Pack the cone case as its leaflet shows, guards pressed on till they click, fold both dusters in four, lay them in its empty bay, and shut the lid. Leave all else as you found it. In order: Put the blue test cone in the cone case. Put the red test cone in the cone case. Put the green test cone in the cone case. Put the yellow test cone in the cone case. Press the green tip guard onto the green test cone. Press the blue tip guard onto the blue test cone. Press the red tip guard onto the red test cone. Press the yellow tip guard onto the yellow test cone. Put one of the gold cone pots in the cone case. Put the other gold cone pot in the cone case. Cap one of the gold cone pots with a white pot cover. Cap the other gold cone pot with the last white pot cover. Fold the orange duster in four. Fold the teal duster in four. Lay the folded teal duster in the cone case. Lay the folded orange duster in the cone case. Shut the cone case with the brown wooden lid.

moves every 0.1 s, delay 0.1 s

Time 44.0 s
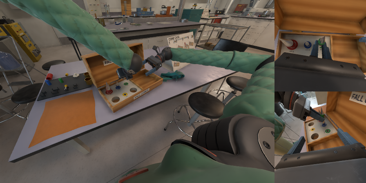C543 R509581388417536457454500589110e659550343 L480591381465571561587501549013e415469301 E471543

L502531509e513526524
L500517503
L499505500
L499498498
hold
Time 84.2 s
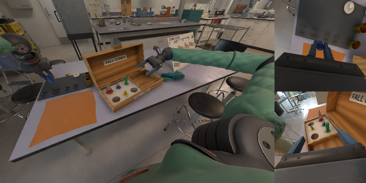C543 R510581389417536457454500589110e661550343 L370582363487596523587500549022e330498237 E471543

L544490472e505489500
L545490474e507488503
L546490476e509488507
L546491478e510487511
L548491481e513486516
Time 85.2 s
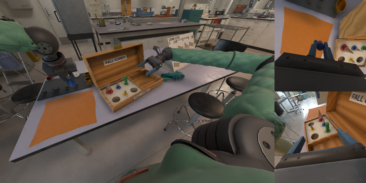C543 R509581389417536457454500589110e661550343 L420575346487596523587500549022e343481247 E471543

L550494500e528487536
L551495506e532488540
L549496514e534491543
L546497519e535495544
L545498524e536498544
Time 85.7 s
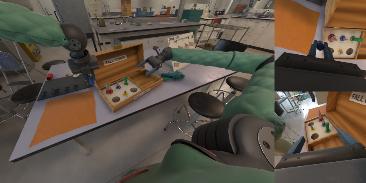C543 R509581389417536457454500589110e660550343 L445573351487597522587500549022e359474265 E471543

L544499526e537501544
L542501528e537504543
L539503530e536507542
L529512533e531514540
L518523534e524521538
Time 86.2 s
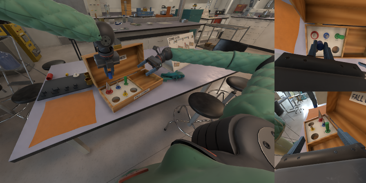C543 R509581388417536457454500589110e660550343 L465575367487597522587500549022e376475285 E471543

L507528525e515522530
L502527513
L500515504
hold
hold
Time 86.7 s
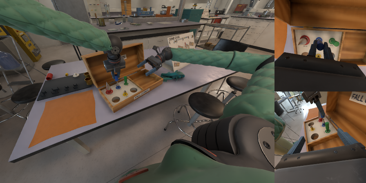C543 R509581388417536457454500589110e660550343 L467586374487597523587500549022e380481293 E471543

hold
L499501498
L499502498
L500502498
L500502498
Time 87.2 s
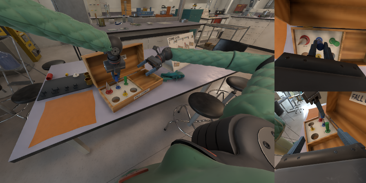C543 R509581388417536457454500589110e660550343 L467587374487597523587500549022e380482293 E471543

L500505498
L500508498
L500510498
L499510499
L499509499
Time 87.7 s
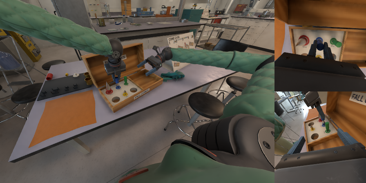C543 R509581388417536457454500589110e660550343 L467592374487597523587500549022e380484295 E471543

L500508499e505505507
L500506498e505505507
L500504499
L499503499
L499502499
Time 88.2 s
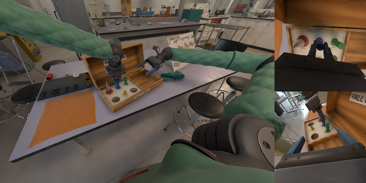C543 R509581388417536457454500589110e660550343 L467595374487597523587500549022e381485296 E471543

L499502498
L500502498
L500502499
L500503499
L500504499
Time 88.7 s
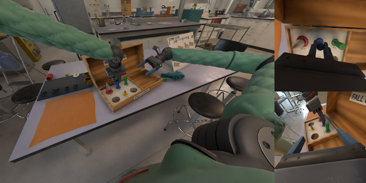C543 R509581388417536457454500589110e660550343 L467596374487596523587500549022e381486297 E471543

L499506499
L499507499
L499508499
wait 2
L499506499
L499504499
L499502499
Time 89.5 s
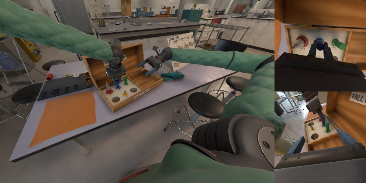C543 R509581389417536457454500589110e660550344 L467597374487596523587500549022e381486298 E471543

L499500499
L499497499
L499496499
L500495498501500500500
hold
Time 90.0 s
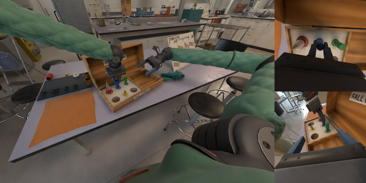C543 R509581388417536457454500589110e660550343 L467596374487597523587500549022e381486297 E471543

hold
hold
L499500499
L500501499
L500501499
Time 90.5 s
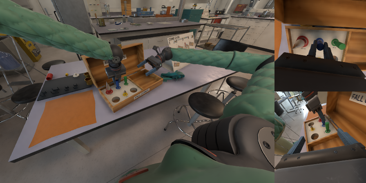C543 R509581388417536457454500589110e660550343 L467596374488596523587499549022e381486297 E471543

L500500499500500500509
hold
L499499499500500500520
hold
hold
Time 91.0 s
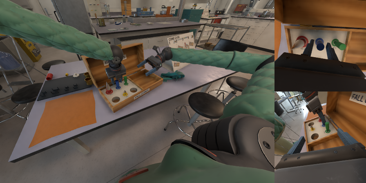C543 R509581388417536457454500589110e660550343 L467597374487596523587500549042e381486297 E471543

hold
L500497498
L501486496e504495499
L502473494
L503465493
L503468493
L502479496
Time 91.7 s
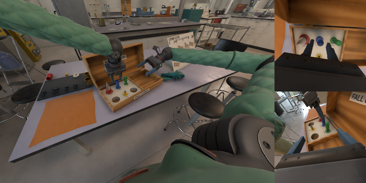C543 R509581388417536457454500589110e660550343 L468586372487596523587500549042e380480292 E471543

hold
L500499499
hold
hold
hold
